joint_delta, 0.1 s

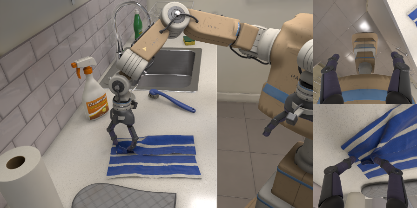R joints -59 139 24 73 -42 30 20, 488 -487 34, 16 2 -99, -28 96 -2, 44, tips 0 -31 146, 0 30 147. L joints 137 -10 -100 95 -65 43 -70, 283 -11 189, 0 0 -100, 0 -100 0, 126, tips 0 75 146, 0 -74 147. Torso joints 515. Camera 855 124 669, -55 -62 -56, -72 69 -6

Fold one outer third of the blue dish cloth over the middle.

R501500500501500499501499t500501500i500500500
